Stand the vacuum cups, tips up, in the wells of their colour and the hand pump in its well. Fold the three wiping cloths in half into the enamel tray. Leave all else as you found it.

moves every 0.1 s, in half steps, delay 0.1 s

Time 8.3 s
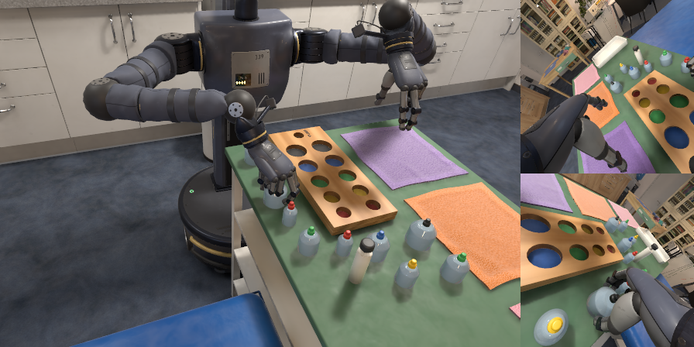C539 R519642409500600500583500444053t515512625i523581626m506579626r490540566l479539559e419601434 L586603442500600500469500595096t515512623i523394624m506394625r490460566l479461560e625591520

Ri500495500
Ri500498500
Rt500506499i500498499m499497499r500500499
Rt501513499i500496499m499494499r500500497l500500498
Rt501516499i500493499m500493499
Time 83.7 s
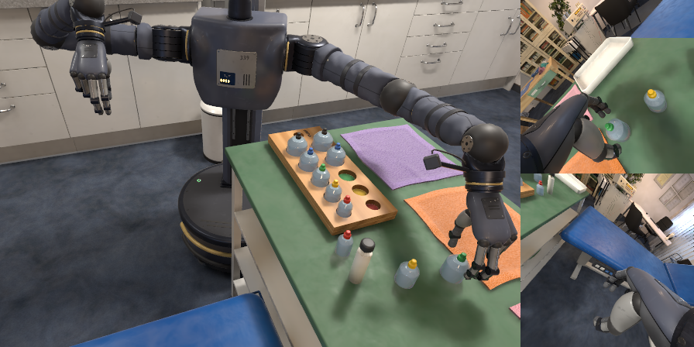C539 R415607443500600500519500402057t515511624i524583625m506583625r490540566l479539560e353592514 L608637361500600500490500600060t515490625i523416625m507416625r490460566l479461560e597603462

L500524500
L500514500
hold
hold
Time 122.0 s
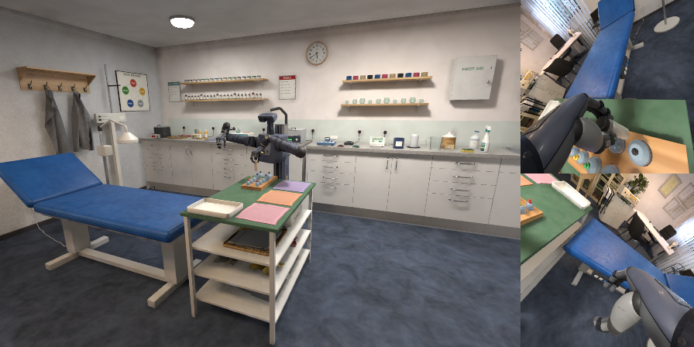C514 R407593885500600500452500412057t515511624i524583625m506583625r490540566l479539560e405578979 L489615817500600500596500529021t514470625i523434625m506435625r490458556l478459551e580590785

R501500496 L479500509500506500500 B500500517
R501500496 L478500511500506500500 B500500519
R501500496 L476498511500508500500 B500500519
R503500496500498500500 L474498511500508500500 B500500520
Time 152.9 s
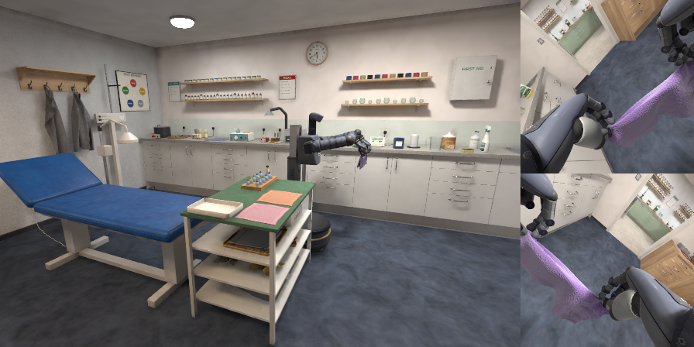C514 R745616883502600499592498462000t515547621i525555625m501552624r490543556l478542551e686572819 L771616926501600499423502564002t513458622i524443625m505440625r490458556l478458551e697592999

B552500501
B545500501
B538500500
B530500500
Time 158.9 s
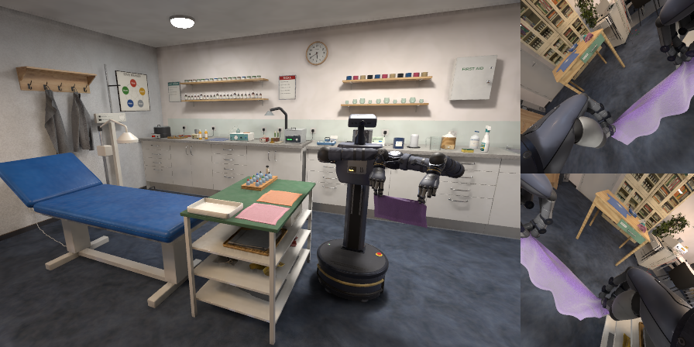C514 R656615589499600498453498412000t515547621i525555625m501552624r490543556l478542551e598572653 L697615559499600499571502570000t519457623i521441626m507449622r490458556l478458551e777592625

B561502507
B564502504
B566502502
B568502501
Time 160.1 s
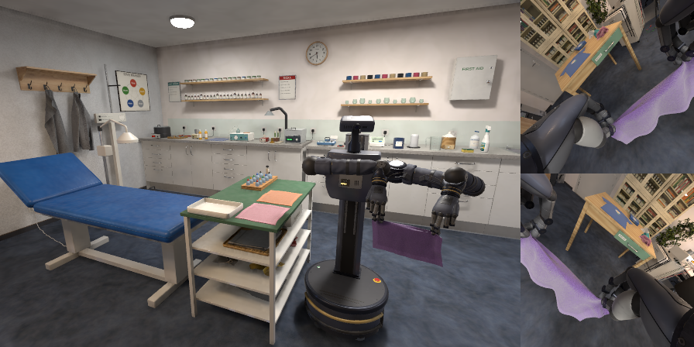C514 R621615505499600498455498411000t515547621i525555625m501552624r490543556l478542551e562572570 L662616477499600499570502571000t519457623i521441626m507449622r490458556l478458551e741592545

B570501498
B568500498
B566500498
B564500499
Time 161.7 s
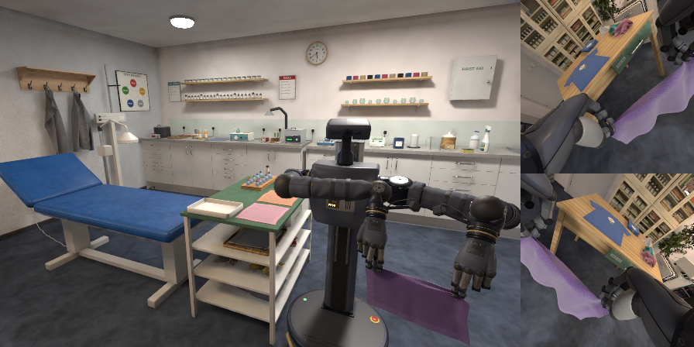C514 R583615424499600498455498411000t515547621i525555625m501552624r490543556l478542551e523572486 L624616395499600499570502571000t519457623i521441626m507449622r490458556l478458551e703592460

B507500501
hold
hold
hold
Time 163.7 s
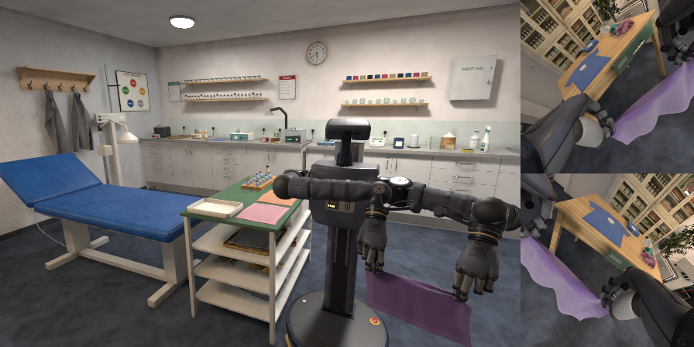C514 R582615422499600498455498411000t515547621i525555625m501552624r490543556l478542551e522572483 L624615393499600499570502571000t519457623i521441626m507449622r490458556l478458551e701592457

hold
hold
hold
hold
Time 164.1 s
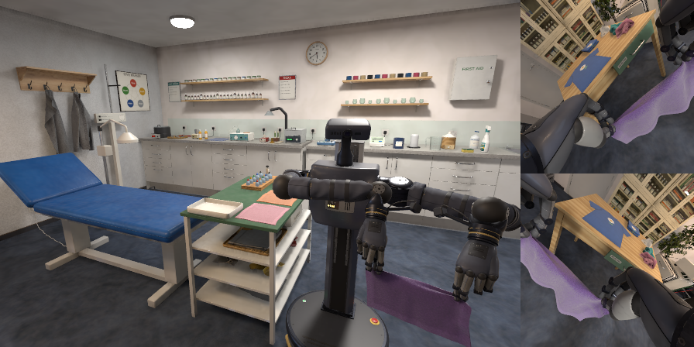C514 R582615422499600498455498411000t515547621i525555625m501552624r490543556l478542551e522572483 L624615393499600499570502571000t519457623i521441626m507449622r490458556l478458551e701592457

hold
hold
hold
hold
B508500500
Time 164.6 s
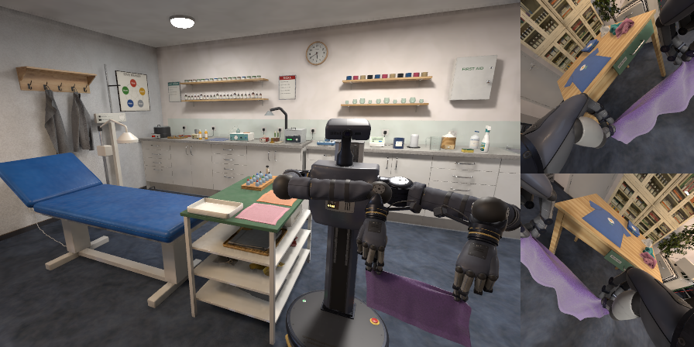C514 R582615422499600498455498411000t515547621i525555625m501552624r490543556l478542551e522572483 L624615393499600499570502571000t519457623i521441626m507449622r490458556l478458551e701592457

B522500500
B532500499
B530500498
B518500498
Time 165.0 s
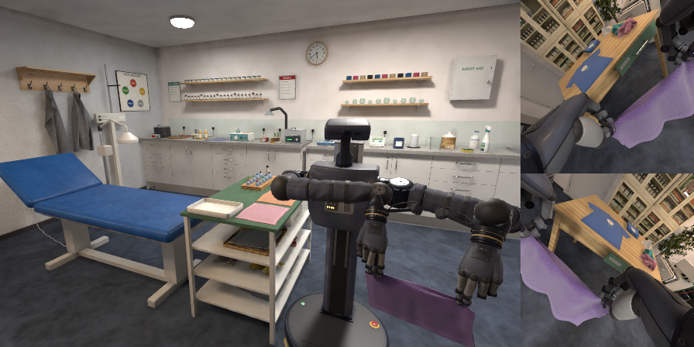C514 R580615415499600498455498411000t515547621i525555625m501552624r490543556l478542551e519572475 L621615386498600498570502572000t519457623i521441626m507449622r490458556l478458551e698592450

L503494508 B507500497
B503500494
B506500488
B511500480
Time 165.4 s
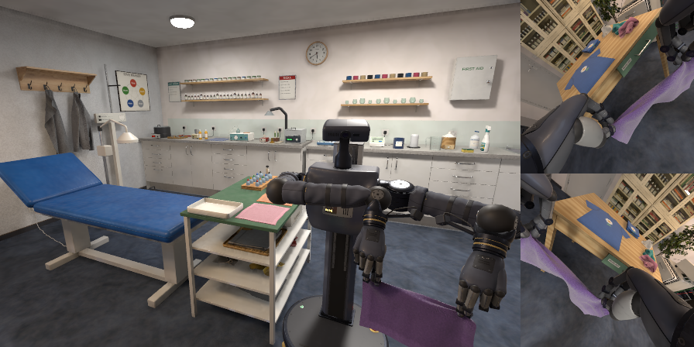C514 R576615410499600498454498411000t515547621i525555625m501552624r490543556l478542551e516572471 L617615381498600499571502571000t519457623i521441626m507449622r490458556l478458551e695592444

B516499473
L494502497 B520499466
R497498504 B524499462
B527499457
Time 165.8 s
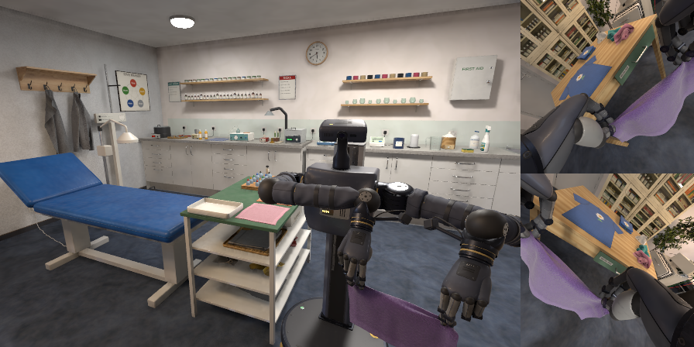C514 R562615405499600498447498415000t515547621i525555625m501552624r490543556l478542551e507572472 L600616373498600499576502565000t519457623i521441626m507449622r490458556l478458551e684592430

B530499450
B533498444
R496500501 L496500499 B535498439
B538498436
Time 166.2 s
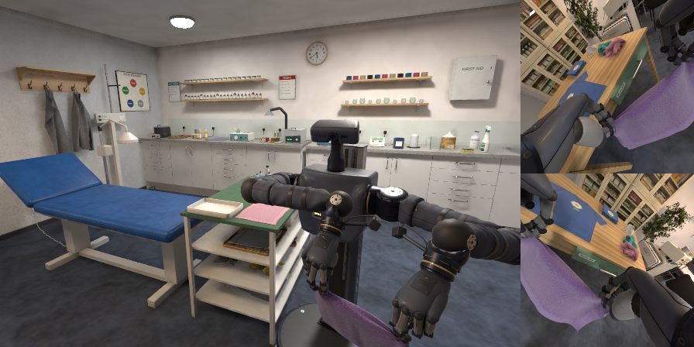C514 R535615400499600499435498424000t515547621i525555625m501552624r490543556l478542551e491572474 L568616363498600499585502553000t519457623i521441626m507450622r490458556l478458551e659592406

B541497433
B543497428
B545497426
B546496424
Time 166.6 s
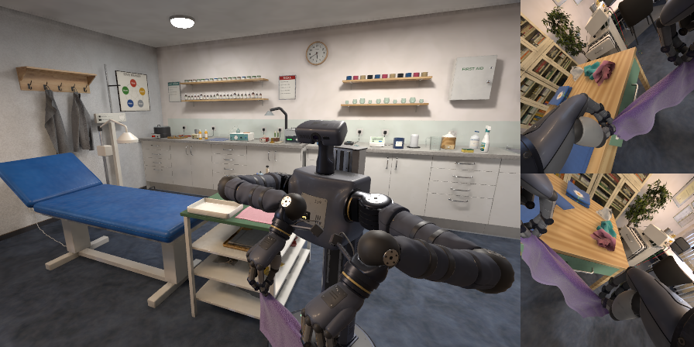C514 R498615400498600499420498440000t515547621i525555625m501552624r490543556l478542551e470572482 L522616356498600500594502533000t519456623i521440626m507451621r490458556l478458551e620592380

B547496421
B548496421
Li499521492 B549496420
B550496418
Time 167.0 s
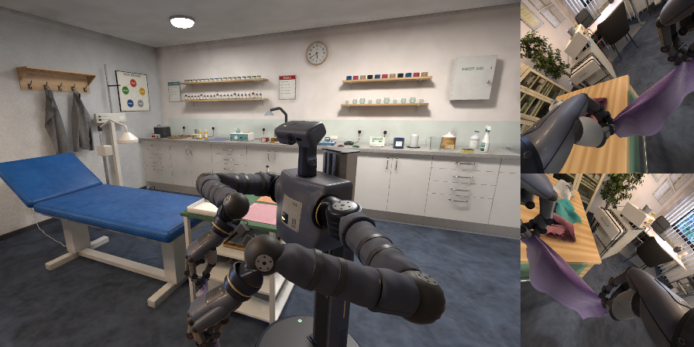C514 R455615410498600499408498461000t515547621i525555625m501552624r490543556l478542551e448572496 L467616362498600500600502510000t520456623i521440626m507452621r490458556l478458551e568592360

B550496418
Lt499471485i497521491m498507497 B549496419
R499498504 B548496420
B547496422
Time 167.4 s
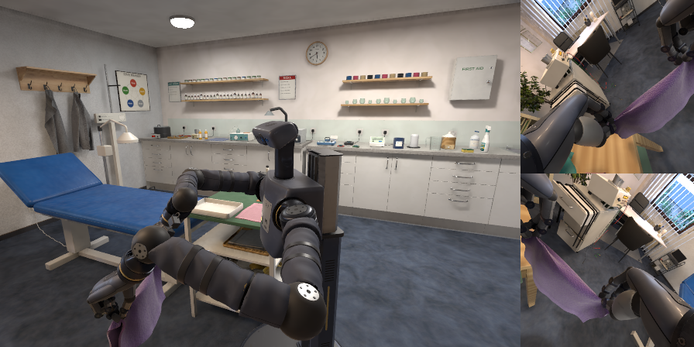C514 R413616431498600500401498486000t515547621i525555625m501552624r490543556l478542551e429572516 L413616381498600501599502484000t521455622i523440626m506452621r490458556l478458551e511592354

Lt500472484 B546496424
Lm500505497 B544496426
B543496430
B541496434
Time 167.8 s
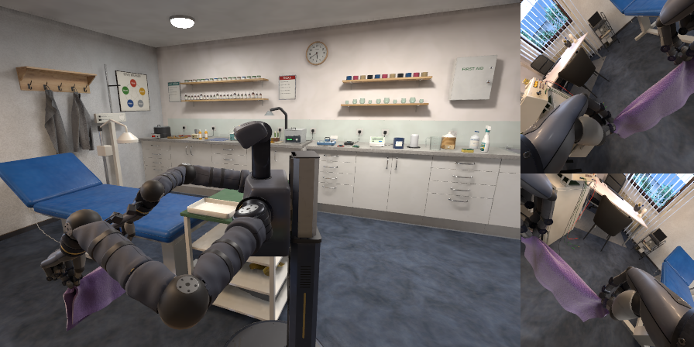C514 R381615460498600500401498510000t515547621i525555625m501552624r490543556l478542551e416572539 L369616411499600501592502460000t520454623i522439627m505455620r490458556l478458551e457592362

B538497439
B535497443
R504498499 B533497447
B530497452
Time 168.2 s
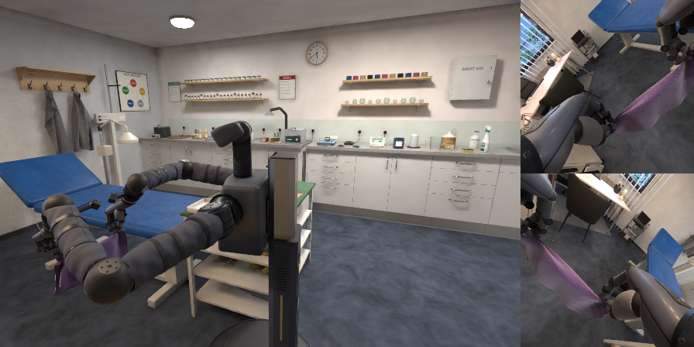C514 R360615490498600500405498530000t515547621i525555625m501552624r490543556l478542551e410572559 L338616444499600501582502443000t520454623i522439627m505455620r490458556l478458551e414592378

B526498460
L502498498 B522498467
R503498496 B519498472
L503498496 B516499477
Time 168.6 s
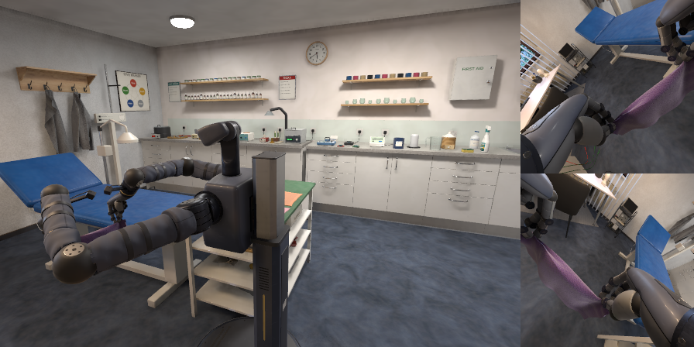C514 R349615513498600501410498543000t515547621i525555625m501552624r490543556l478542551e409572574 L321616471499600501573501432000t520454622i522439627m505455620r490458556l478458551e387592395

B512499484
R500500498 L503500496 B508499489
R503498496 B504499493
B505499497
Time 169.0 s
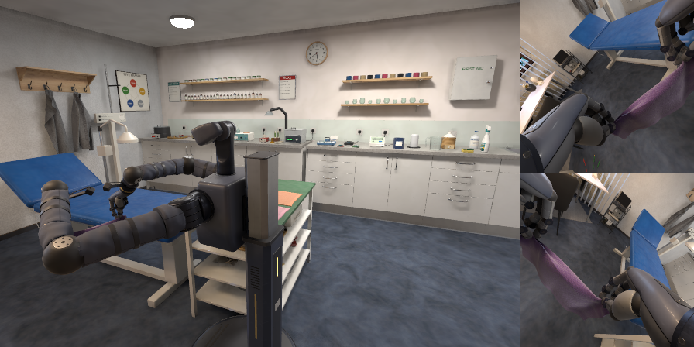C514 R345616523498600501413498549000t515547621i525555625m501552624r490543556l478542551e408572581 L314616483499600501569502427000t520454622i522439627m505455620r490458556l478458551e376592402

B515499498
B530499500
B544499506
B551500509
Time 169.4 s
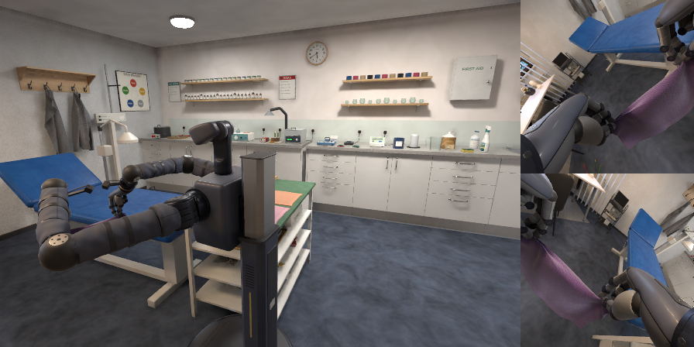C514 R340615528498600501414497550000t515547621i525555625m501552624r490543556l478542551e403572585 L309615489498600502567502426000t520454622i522439627m505455620r490458556l478458551e368592408

B551500510
B545501510
B533501509
B517501508
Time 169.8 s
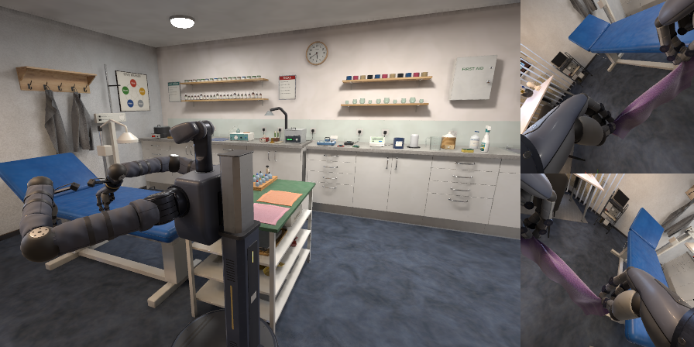C514 R319616539499600501414498550000t515547621i525555625m501552624r490543556l478542551e384572595 L288616499499600501567502426000t520454622i522439627m505455620r490458556l478458551e349592418

hold
hold
hold
L497500504
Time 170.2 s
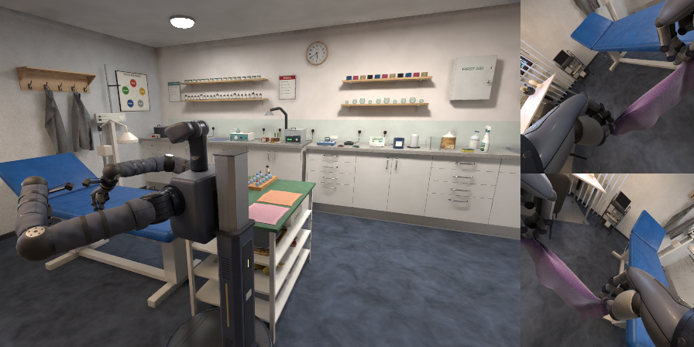C514 R316615538498600501413498549000t515547621i525555625m501552624r490543556l478542551e379572596 L286615497499600502569502427000t520454622i522439627m505455620r490458556l478458551e347592418

hold
hold
hold
hold
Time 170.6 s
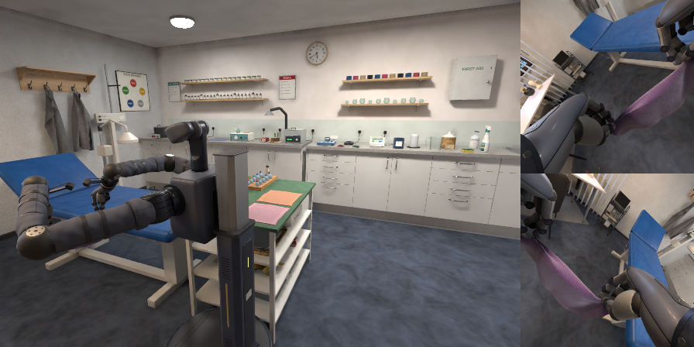C514 R316615539498600501413498549000t515547621i525555625m501552624r490543556l478542551e379572596 L285616499499600501568502427000t520454622i522439627m505455620r490458556l478458551e346592418

hold
B500500500
hold
hold
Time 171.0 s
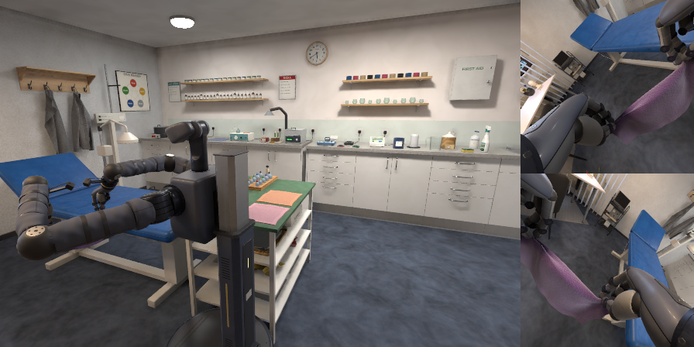C514 R316615539498600501413498549000t515547621i525555625m501552624r490543556l478542551e379572596 L285616499499600501568502427000t520454622i522439627m505455620r490458556l478458551e346592418

hold
hold
hold
hold
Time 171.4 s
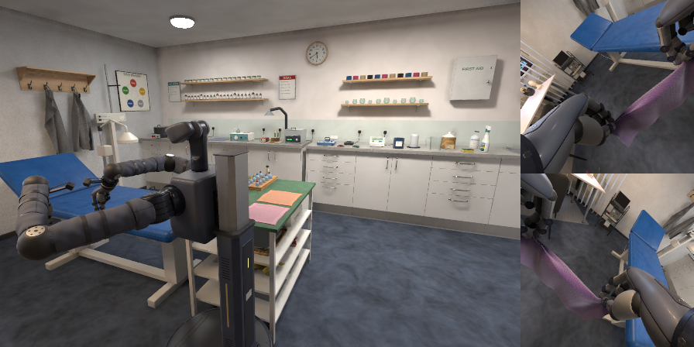C514 R316615539498600501413498549000t515547621i525555625m501552624r490543556l478542551e379572596 L285615499499600501568502427000t520454622i522439627m505455620r490458556l478458551e346592418

hold
hold
hold
hold
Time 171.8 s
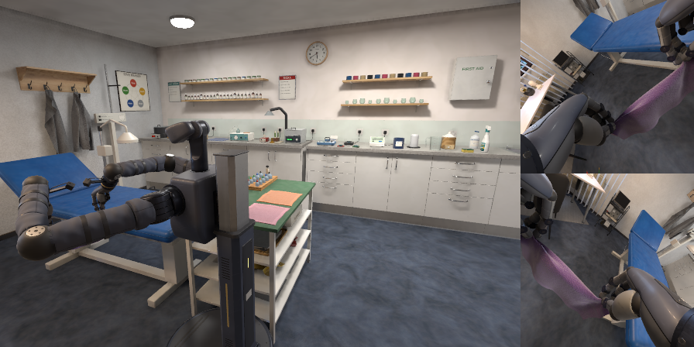C514 R316615539498600501413498549000t515547621i525555625m501552624r490543556l478542551e379572596 L285615499499600501568502427000t520454622i522439627m505455620r490458556l478458551e346592418

hold
hold
hold
hold
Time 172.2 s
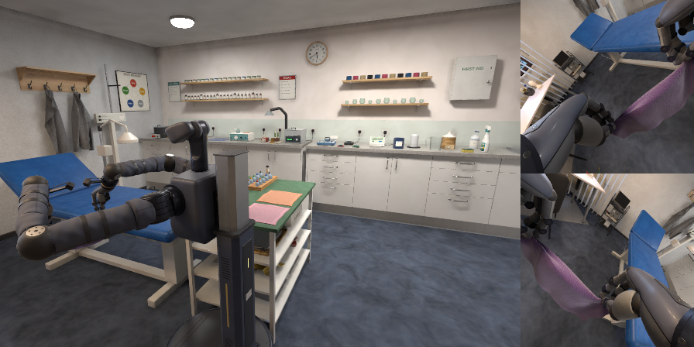C514 R316615539498600501413498549000t515547621i525555625m501552624r490543556l478542551e379572596 L285615499499600501568502427000t520454622i522439627m505455620r490458556l478458551e346592418

hold
hold
hold
hold
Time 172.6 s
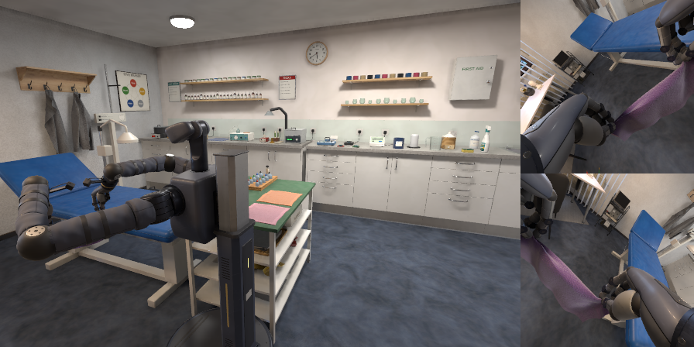C514 R316615539498600501413498549000t515547621i525555625m501552624r490543556l478542551e379572596 L285615499499600501568502427000t520454622i522439627m505455620r490458556l478458551e346592418

hold
hold
hold
hold
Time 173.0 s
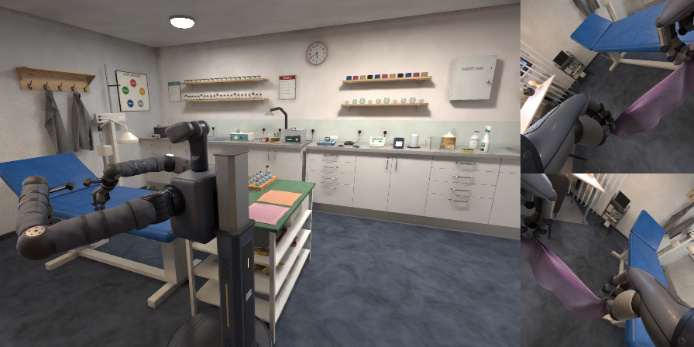C514 R316615539498600501413498549000t515547621i525555625m501552624r490543556l478542551e379572596 L285615499499600501568502427000t520454622i522439627m505455620r490458556l478458551e346592418

hold
hold
hold
hold
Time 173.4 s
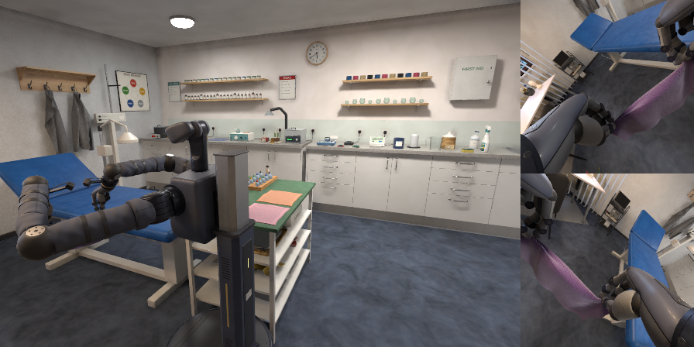C514 R316615539498600501413498549000t515547621i525555625m501552624r490543556l478542551e379572596 L285615499499600501568502427000t520454622i522439627m505455620r490458556l478458551e346592418

hold
hold
hold
hold
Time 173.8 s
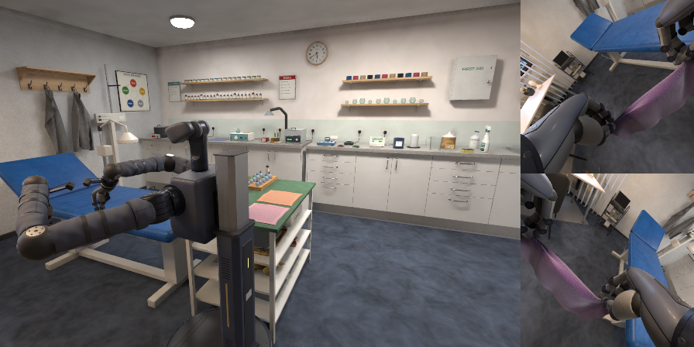C514 R316615539498600501413498549000t515547621i525555625m501552624r490543556l478542551e379572596 L285615499499600501568502427000t520454622i522439627m505455620r490458556l478458551e346592418

hold
hold
hold
hold
hold
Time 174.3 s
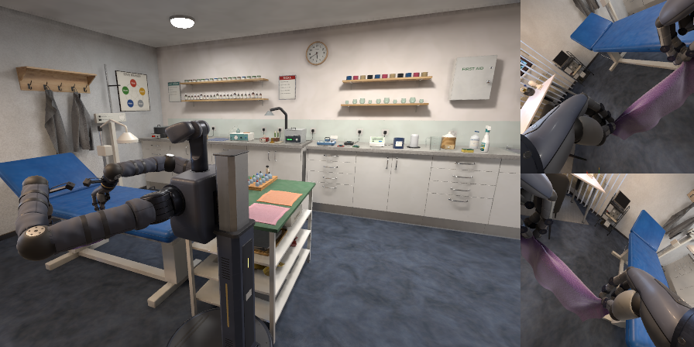C514 R316615539498600501413498549000t515547621i525555625m501552624r490543556l478542551e379572596 L285615499499600501568502427000t520454622i522439627m505455620r490458556l478458551e346592418

hold
hold
R497496510 L497496510
R493494523 L493494523
R489492535 L489490535
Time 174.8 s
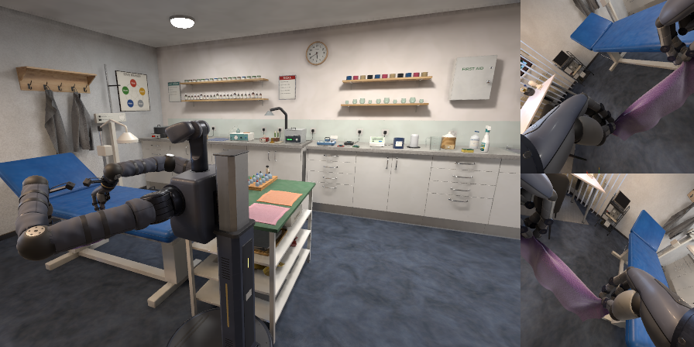C514 R316615539498600501413498549000t515547621i525555625m501552624r490543556l478542551e379572597 L285615500499600502568502427000t520454622i522439627m505455620r490458556l478458551e346592419

R486490543 L484488542
R484488546 L484488546
R484486546 L484488548
R484486548 L484488548
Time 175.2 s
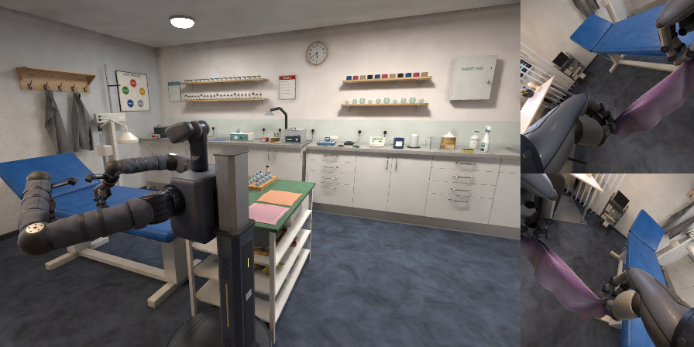C514 R313613548498600501413498549000t515547621i525555625m501552624r490543556l478542551e381572602 L282613508499600501568502427000t520454622i522439627m505455620r490458556l478458551e339593427

R484486548 L484488546
R484488548 L484486548
R484488548 L484486548
R484488548 L484488548
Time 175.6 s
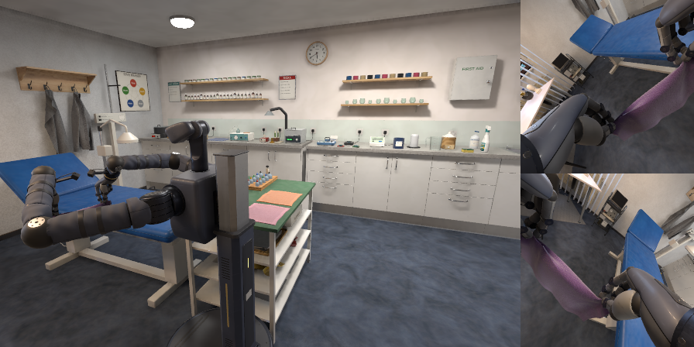C514 R309610559498600501413498549000t515547621i525555625m501552624r490543556l478542551e383571608 L278610519499600501568502427000t520454622i522439627m505455620r490458556l478458551e333592437

R484486548e512492520 L484486546
R484488546e512488518 L484488546
R484488544e512492518 L486488543
R487488535e506500513 L487490535
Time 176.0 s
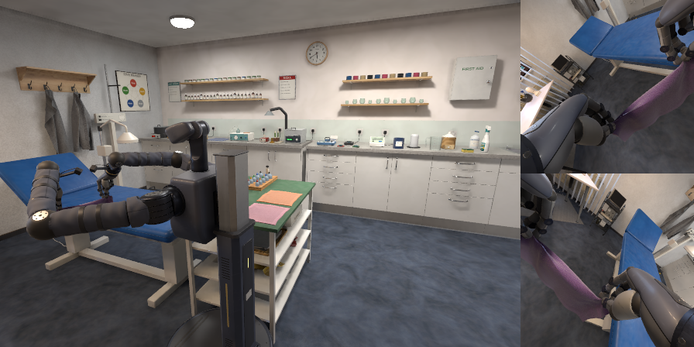C514 R305608569498600501413498549000t515547621i525555625m501552624r490543556l478542551e386570613 L275608530499600501568502427000t520454622i522439627m505455620r490458556l478458551e328591448

R493492525 L491494525
R496496514 L496496514
hold
hold
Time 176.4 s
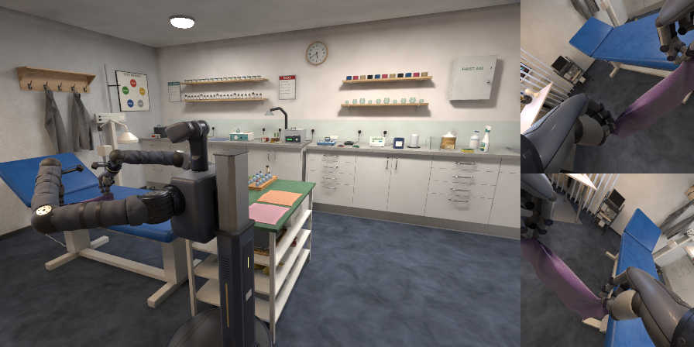C514 R303606575498600501413498549000t515547621i525555625m501552624r490543556l478542551e387570615 L273606536499600501568502427000t520454622i522439627m505455620r490458556l478458551e327590454

hold
hold
hold
B500500499
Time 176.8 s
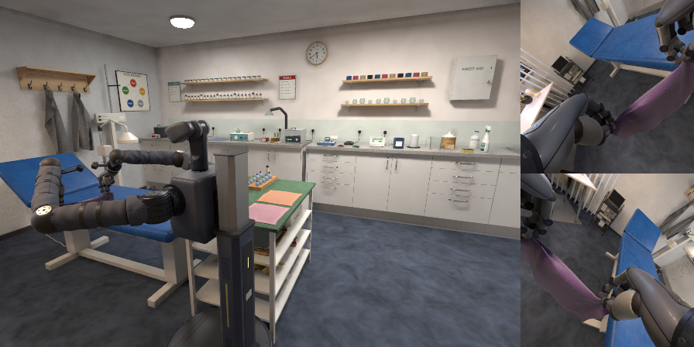C514 R303606575498600501413498549000t515547621i525555625m501552624r490543556l478542551e387570615 L273606535499600501568502427000t520454622i522439627m505455620r490458556l478458551e327590453

B500500493
B500500485
B500500477
R501500504 L501498504 B500500469
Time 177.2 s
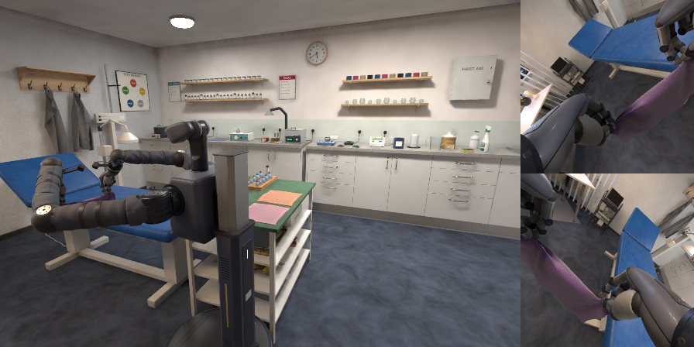C514 R304606578498600501414498551000t515547621i525555625m501552624r490543556l478542551e389570616 L273606539499600502567502426000t520454622i522439627m505455620r490458556l478458551e325590456

B500500461
R502500502 B500500455
L502500502 B500500449
B500500442
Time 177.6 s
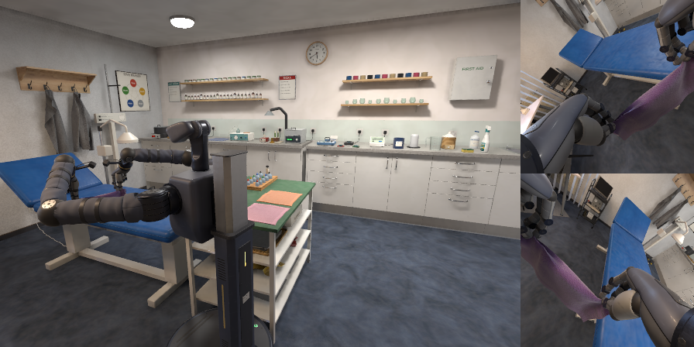C514 R312606594498600501420498560000t515547621i525555625m501552624r490543556l478542551e401570622 L277606559499600502558502418000t521454622i522439627m505456620r490458556l478458551e319589470

L502500502 B500500437
R504500503 B500500432
B500500428
B500500425
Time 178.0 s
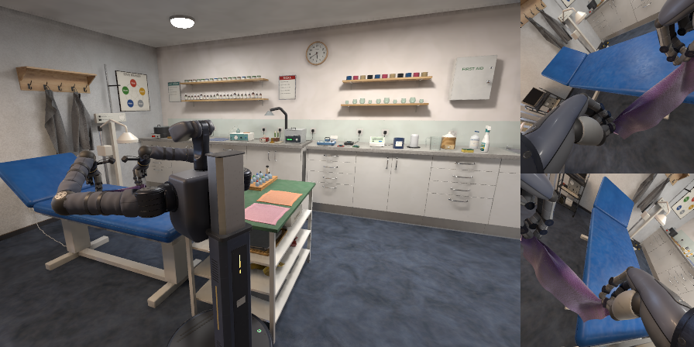C514 R330606619499600501433498575000t515548621i525555625m501552624r490543556l478542551e422570629 L288606591499600502541502409000t521453622i522439627m505456619r490458556l478458551e312590496

Rt504523487 L502498500 B500500422
B500500420
B500500419
B500500419
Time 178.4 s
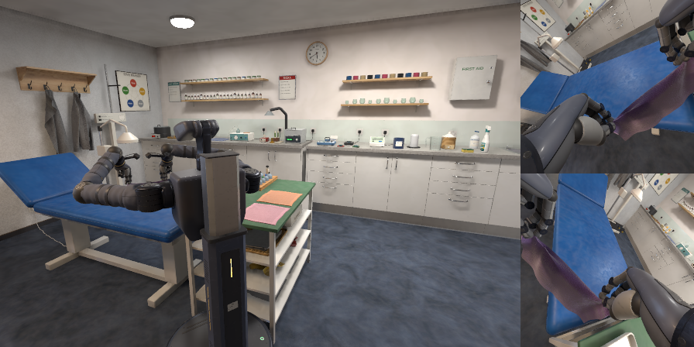C514 R357606644499600502453498588000t515549621i525555625m501552624r490543556l478542551e449570632 L310606627500600502518502402000t521453622i522439627m505456619r490458556l478458551e311589529

L500498500 B500500419
B500500420
B500500423
B500500426
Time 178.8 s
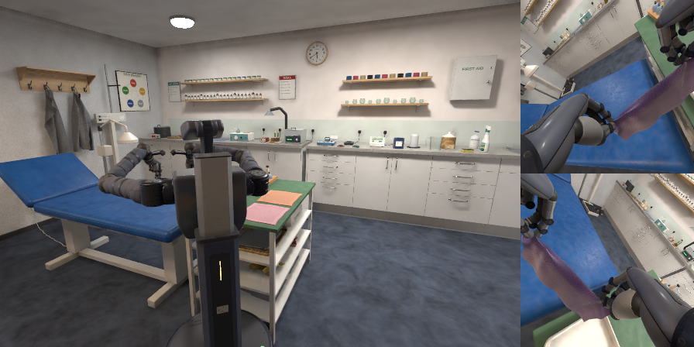C514 R392606663499600502476498597000t515549621i525555625m501552624r490543556l478542551e478570628 L342606658500600502493502400000t521453622i522439627m505457619r490458556l478458551e319589563

B500500429
B500500434
Lt499474485 B500500439
L498500498 B500500445
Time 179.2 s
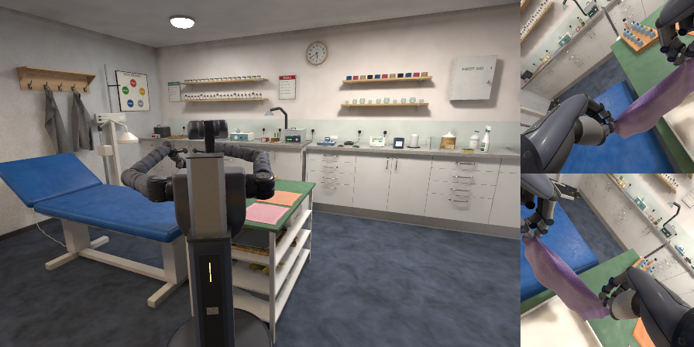C514 R425606671500600502498498600000t515549621i525555625m501552624r490543556l478542551e501570619 L375606678501600502472502404000t521452622i522439627m505457619r490458556l478458551e332589590

B500500451
R498498500 B500500458
Li498524490 B500500465
L498500500 B500500472
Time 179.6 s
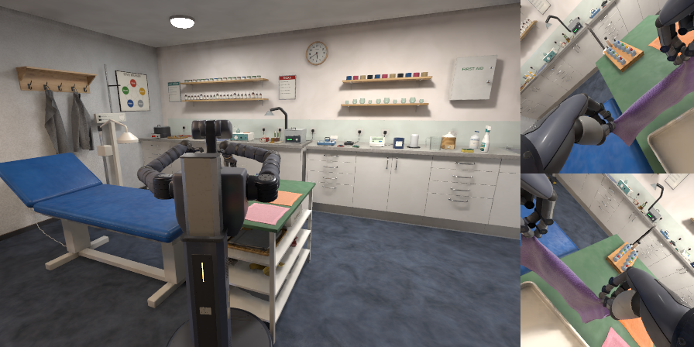C514 R449606673500600502514498599000t515549621i525555625m501552624r490543556l478542551e516570609 L401606687501600502457502410000t521451622i522438627m505459617r490458556l478458551e344589607

R498500500 B500500480
L496498499t501484490i493518492 B500500488
R496500499 Lt502488493i495509496l500500499
Li496510496
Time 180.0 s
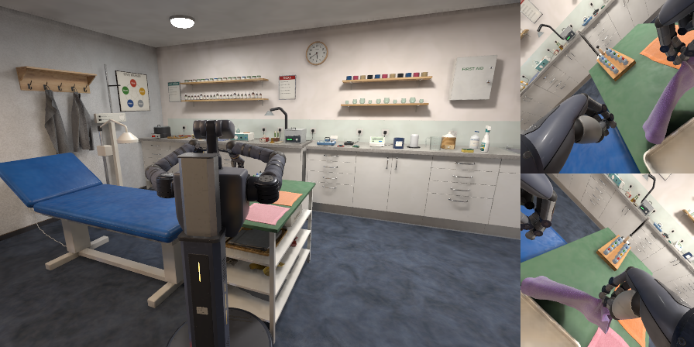C514 R459606673500600502520498598000t515549621i525555625m501552624r490543556l478542551e522570605 L412606689501600501451502413000t516440616i524451623m505458618r490458556l478458551e350589613

L498500498i498512495
hold
Lt504488492r500499500
L502500500m500502500
